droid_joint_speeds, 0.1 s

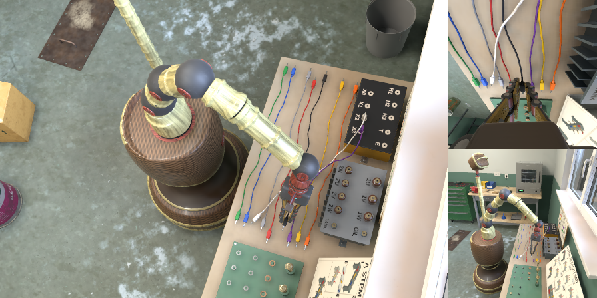R joints 29 26 7 97 -28 56 -85, 496 -376 69, -23 -32 -92, 94 -30 -13, 12. Torso joints 34. Camera 609 -799 1788, -19 35 -92, 98 9 -17

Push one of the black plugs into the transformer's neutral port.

[0.34, 0.18, -0.24, -0.48, 1.52, 0.57, -0.61, 1.00, 0.000]
